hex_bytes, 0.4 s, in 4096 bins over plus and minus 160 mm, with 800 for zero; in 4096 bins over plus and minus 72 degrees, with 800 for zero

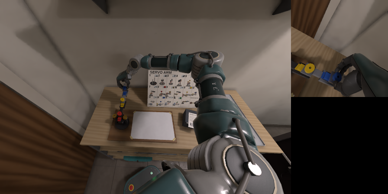R -146 478 489, 1 100 0, -97 1 23, 19, tips 15 30 124, 24 64 125, 7 63 126, -10 41 58, -22 40 53. Base. Head -29 50. Camera 688, 0 77 64, 100 0 0

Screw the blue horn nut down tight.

80D7FF802801807B3FF4A80080080080080080080080080080180C7F27FB80D7F2800800800800800
